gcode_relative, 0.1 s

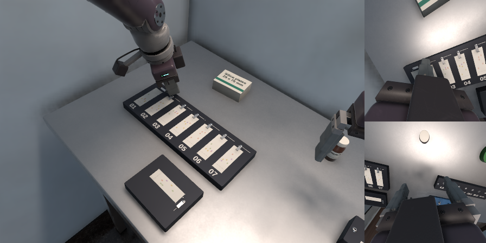R 501 -344 125, 0 0 -100, 0 -100 0, 94. L 640 28 42, 25 -16 -95, -84 -53 -13, 0. Camera 184 -147 476, 63 20 -75, 34 -94 3

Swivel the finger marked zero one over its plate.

T1 G91 G1 X-0.3 Y-0.6 Z0.0
T2 G91 G1 X5.7 Y2.6 Z-1.1 A-0.4 B-0.5 C0.0 S0.2
